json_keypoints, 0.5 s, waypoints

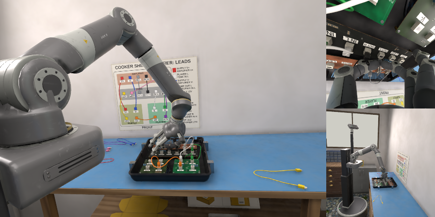R 647 15 50, 17 39 -91, -72 67 15, 4, tips 0 -16 159, 30 95 176, 0 11 161, -30 94 176. Base. Camera -128 -424 437, 85 50 -19, 49 -87 -8
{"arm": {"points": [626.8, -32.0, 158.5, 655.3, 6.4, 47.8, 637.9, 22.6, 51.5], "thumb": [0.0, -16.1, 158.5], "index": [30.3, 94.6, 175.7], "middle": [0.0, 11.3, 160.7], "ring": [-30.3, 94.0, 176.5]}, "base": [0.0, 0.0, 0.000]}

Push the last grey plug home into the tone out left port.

{"arm": {"points": [629.6, -21.0, 166.3, 649.9, 4.8, 50.4, 633.9, 16.8, 52.0], "thumb": [0.0, -4.4, 151.3], "index": [30.3, 94.9, 175.5], "middle": [0.0, -6.6, 149.6], "ring": [-30.3, 94.6, 176.4]}}
